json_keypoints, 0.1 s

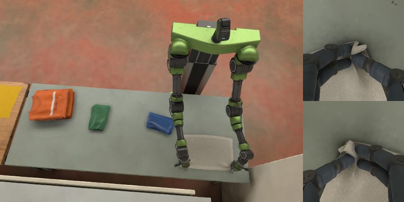R 711 -71 815, 0 0 -100, -87 -49 0, 1, tips 0 -7 140, 12 10 143, -12 11 143. L 691 335 816, 0 0 -100, 92 -40 0, 0, tips 0 6 139, 12 -10 143, -12 -10 143. Base. Camera 961 -327 2599, -40 -3 -91, -10 99 2
{"right": {"points": [710.4, -70.9, 935.3, 720.0, -65.7, 815.3, 701.8, -76.1, 815.2], "thumb": [0.0, -7.5, 139.5], "index": [11.5, 9.9, 142.9], "middle": [-11.5, 11.4, 143.0]}, "left": {"points": [690.3, 334.4, 935.8, 700.0, 330.6, 815.9, 681.7, 338.5, 815.8], "thumb": [0.0, 6.1, 139.1], "index": [11.5, -10.1, 143.0], "middle": [-11.5, -9.8, 143.0]}, "base": [0.0, 0.0, 0.000]}

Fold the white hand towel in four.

{"right": {"points": [708.3, -72.6, 932.4, 717.3, -67.8, 812.5, 699.9, -77.6, 812.4], "thumb": [0.0, 3.6, 135.5], "index": [11.5, -1.1, 139.9], "middle": [-11.5, 0.4, 140.0]}, "left": {"points": [687.2, 335.8, 932.8, 696.8, 331.9, 812.9, 678.4, 339.8, 812.8], "thumb": [0.0, -2.1, 136.3], "index": [11.5, -1.3, 140.3], "middle": [-11.5, -1.0, 140.5]}}
